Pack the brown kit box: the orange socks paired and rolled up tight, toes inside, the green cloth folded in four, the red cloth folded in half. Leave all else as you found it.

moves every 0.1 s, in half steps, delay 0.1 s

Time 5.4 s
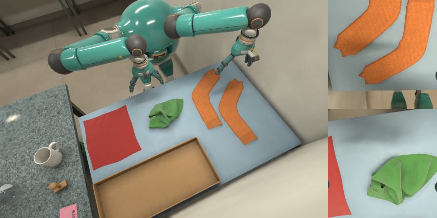C563 R471662362499600500594501534126t500425646i512574647m488574647e397617360 L568648373499600500406499467126t500575645i512426647m488426647e505616401

hold
R500494500e502506494 L500494500e502510492
R499482502e507512485 L499480502e508522482
R499468502e510508482 L499466502e510508482
R500454500498500499500e513496485 L500454500498500499500e508476496
R500444500e514488490 L500444500e506454506
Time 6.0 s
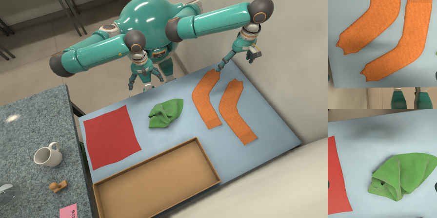C563 R471657362500600499594500534126t500425646i512574647m488574647e399618358 L568642373500600500406500467126t500575645i512426647m488426647e506618398

R499448502e513484492 L499446502e506454506
R500452500e512480496 L499450502e504454506
R500456500e509476499 L502456501e502454507
R500456500e509476499 L500458500e504456508
R500464500e508480501 L501464498e503464505
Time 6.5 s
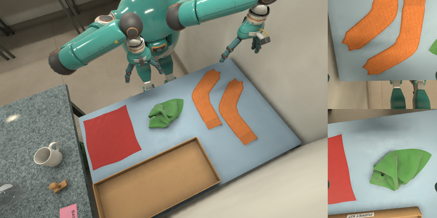C563 R471643363500600499594500534126t500425646i512574647m488574647e402613356 L568628373500600499406499467126t500575645i512426647m488426647e508605400

R500472500e506482500 L501472498e501466504
R501482498e506490500 L501484496e498470506
R501498498502500501500e507504498 L501500496502500501500
Re506514496
hold
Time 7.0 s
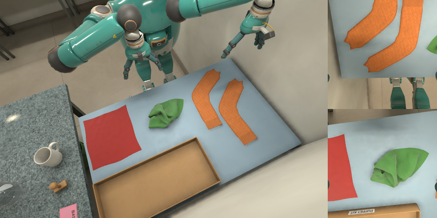C563 R471638363500600499594500534126t500425646i512574647m488574647e403610356 L568623373499600500406499467126t500575645i512426647m488426647e508597401

hold
hold
R494506487500510500500t500505500i500495500m500495500e485490506 Lt500495500i500505500m500505500
R486514472500524500500t500512500i500488500m500488500e468478513 Lt500488500i500512500m500512500
R475524454500542500500i500489500m500489500e452474518 Lt500488500i500512500m500512500
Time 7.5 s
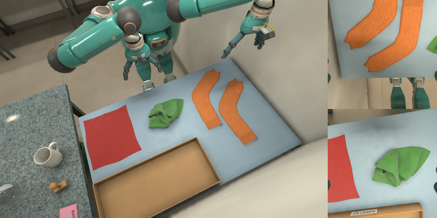C563 R470639361500600500596500529125t500428646i512570647m488570647e403611356 L568623373499600500406499467126t500572646i512429647m488429647e508597401

R466532438500556500500t500510499i500490499m500490499e448474523 Lt500490500i500511500m500511500e497500501
R462536431499562497500t500507500i500489500m500489500e453488520 Lt500493500i500511500m500511500
R462540431499564497500t500506500i500489500m500489500e462508513 Lt500495500i500511500m500511500
R462536431500566500500t500506500i500488500m500488500 Lt500495500i500511500m500511500
R462538429500566500500t500506500i500489500m500489500 Lt500494500i500511500m500511500
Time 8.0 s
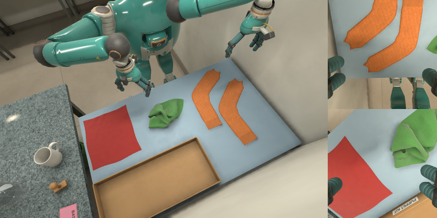C563 R461648343500600500597500475093t500442646i512552647m488552647e391607361 L568623373499600500406499467093t500558646i512448647m488448647e508597401

R462540429498564499500t500507500i500489500m500489500 Lt500492500i500511500m500511500
R460538430498564499500t500508500i500488500m500488500 Lt500492500i500511500m500511500
R462538431498564499500t500509500i500488500m500488500 Lt500491500i500512500m500512500
R462538431498564499500t500509500i500488500m500488500 Lt500491500i500512500m500512500
R462538431498564499500t500509500i500488500m500488500e499512497 Lt500491500i500512500m500512500
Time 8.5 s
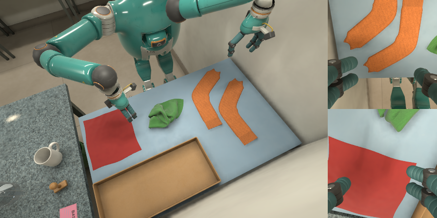C563 R450659324500600500564499423065t500454646i512535647m488535647e386612362 L568623373499600500406499467065t500547646i512464647m488464647e508597401

R464538431498564499500t500509500i500489500m500489500e503508497 Lt500491500i500511500m500511500
R462536431498564499500t500512500i500494500m500494500 Lt500489500i500506500m500506500
R462536429498562499500t500512500i500496500m500496500 Lt500488500i500504500m500504500
R462540429497562501500t500512500 Lt500487500
R464538431497564501500t500503499i500496499m500496499 Lt500497499i500504499m500504499
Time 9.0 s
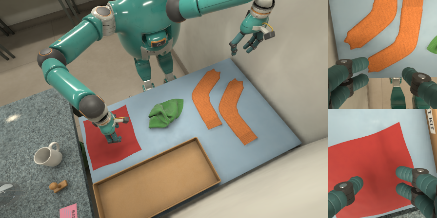C563 R440670305500600499508499400037t500470646i512524647m488524647e388616360 L568623373499600500406499467038t500531646i512476647m488476647e508597401

R463538433498564499500t500503500i500499500m500499500 Lt500496500i500501500m500501500
R464536436498560499500t500503500 Lt500497500
R473528449497546501500i500501500m500501500
R482518467497530501500
R491508482497516501500
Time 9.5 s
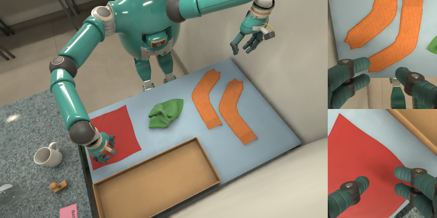C563 R431679288499600498457498410030t500476646i512522647m488522647e397622356 L568623373499600500406499467030t500524646i512477647m488477647e508597401

hold
hold
hold
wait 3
L502500501
L504500501501498498500
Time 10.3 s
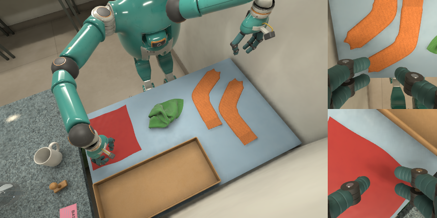C563 R430680287498600497453497412030t500476646i512523646m488523646e398623356 L568623373499600500406499467029t500524646i512477647m488477647e508597401

L506498500501496496500
L508498501500496494500e501508496
L512496502500496494500e504512495
L513496500501494492500e506510494
L515496499501494490500e504510495
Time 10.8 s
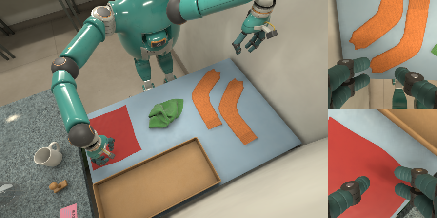C563 R430680287498600497453497412030t500476646i512523646m488523646e398623356 L570622373504600501407504464029t500524646i512477647m488477647e508599400

L516494501501494490500e504512495
L518496502501492490500e506514494
L521494501500492487500e506514494
L521492501501490485500e504520493
L520492502501490484500e505524491
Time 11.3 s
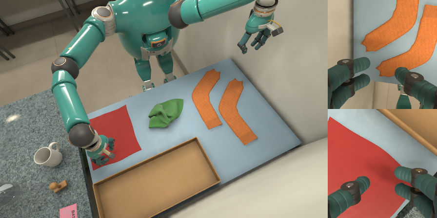C563 R430680287498600498454497412030t500476646i512523646m488523646e398623356 L576621373515599502411514457029t500524646i512477647m488477647e510602399

L521488501502490482500e502518492
L523490501502490482500e506520494
Re500502500 L523488501502490480500e509526492
L523486501501488479500e509532490
L520482498501488477500e509528492
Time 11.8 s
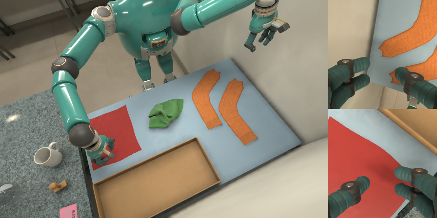C563 R430679287498600497453497412030t500476646i512523646m488523646e398623356 L582618373532595506419530449029t500524646i512477647m488477647e512608396

L520486498502490475500e507532492
L518478497501490473500e506528494
L516486495502490473500e509536492
L513478494501490471500e508532494
L509484492503490472500e508538494
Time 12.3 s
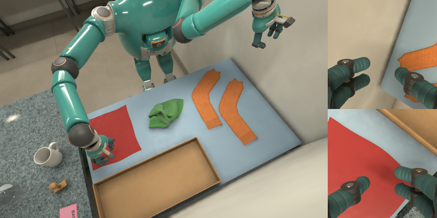C563 R430679287498600497453497412030t500476646i512523646m488523646e398623356 L588613373553584511435548442029t500524646i512477647m488477647e514616394

L506478489502492469500e508538496
L504480487502494467500e508542496
L499480485502494467500e509542497
L494482481502496467500e509546499
L489480477501498465500e508546501
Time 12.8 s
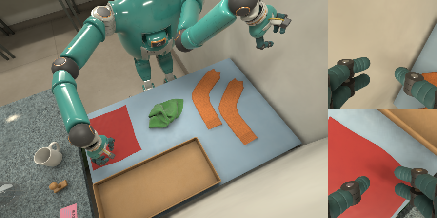C563 R430680287498600497453497412030t500476646i512523646m488523646e398623356 L589607369574565517456566439029t500524646i512477647m488477647e516628393

L483484475501498465500e508548502
L477484474502500463500e508548502
L473484472502502463500e509548505
L471482474502502463500e513546504
L468478475502504461500e517542506
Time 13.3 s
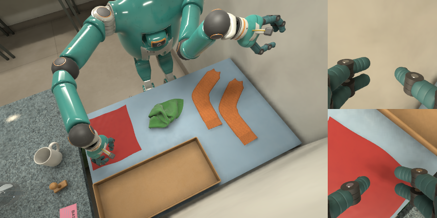C563 R430680287498600497453497412030t500476646i512523646m488523646e398623356 L584601362592535517482578440029t500524646i512477647m488477647e518641394

L468476477502504461500e522540505
L466466482499504460500e526532504
L465464486500504460500e532530504
L462456494500502460500e539522504
L461456496501502458500e546518502
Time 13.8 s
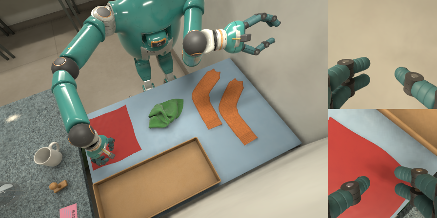C563 R430680287498600497453497412030t500476646i512523646m488523646e398623356 L574592357599498514510580441029t500524646i512477647m488477647e525650395

L459456497502502456500e551516504
L454462498504500455500e555514505
L451468496507500454500e559510507
L446482491511500453500e560510509
L444494486513500454500e559510511
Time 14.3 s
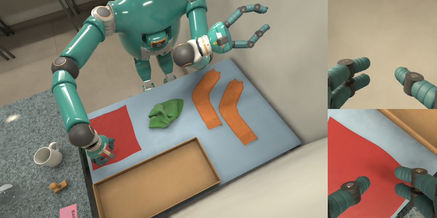C563 R430680287498600497453497412030t500476646i512523646m488523646e398623356 L562581356589457512542571443029t500524646i512477647m488477647e539654396

L443510481515500454500e561510514
L442524477518500453500e561510518
L445540474520500452500e563508521
L451558471524500453500e565510526
L455572470526500454500e565508528
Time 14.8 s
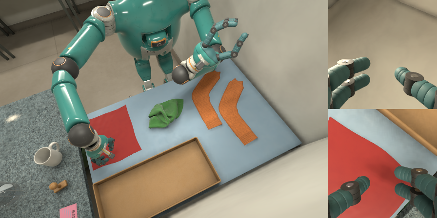C563 R430680287498600497453497412030t500476646i512523646m488523646e398623356 L546586350562421501570554454029t500524646i512477647m488477647e555657401

L459584470528500452500e564504529
L463590471527504450500e563498531
L460588474528512448500e561488531
L447580476528526446500e560472528
L427568474532540441500e554454520
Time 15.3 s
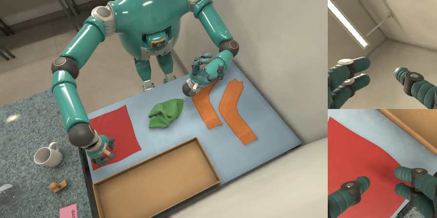C563 R430680287498600497453497412030t500476646i512523646m488523646e398623356 L533609342518405476587527459029t500524646i512477647m488477647e573657409

L399558469540552437500e544436512
L380552467546554437500e529428501
L373546469547546442500e511430491
L375548470543536447500
L381548471540528448500
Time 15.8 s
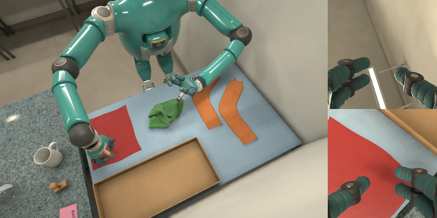C563 R430680287498600498453497412030t500476646i512523646m488523646e398623356 L502624333452429449569504428029t500524646i512477647m488477647e582642411

L384554475538520447500
L391558479535514446500
L399564486530512447500e464462475
L410568493526512445500e461466477
L420570501524512445500e458466476
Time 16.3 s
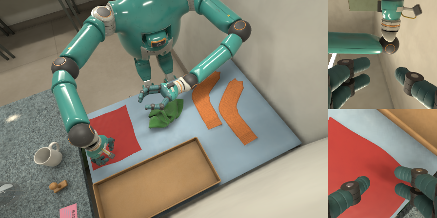C563 R430680287498600497453497412030t500476646i512523646m488523646e398623356 L472642327420479444557498418029t500524646i512477647m488477647e575629404

L430574509525510443500e457464477
L441574519523510442500e458460482
L455570527521512442500
L469570532521512442500e454462485
L480566536521512444500e458472488
